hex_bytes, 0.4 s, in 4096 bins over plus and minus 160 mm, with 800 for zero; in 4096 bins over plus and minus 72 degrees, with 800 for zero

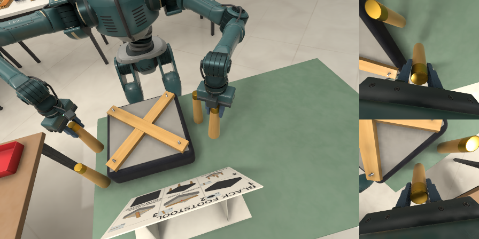R -471 525 357, 1 100 -1, -19 -1 -98, 35. L 51 526 386, -1 100 -1, 91 0 -42, 34. Base. Camera 752, -12 81 57, 99 14 0

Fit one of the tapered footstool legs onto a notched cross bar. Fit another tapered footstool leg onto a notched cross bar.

8107CE3E37FF7FD356FEF7DC7B341F80480435CFFA800800800
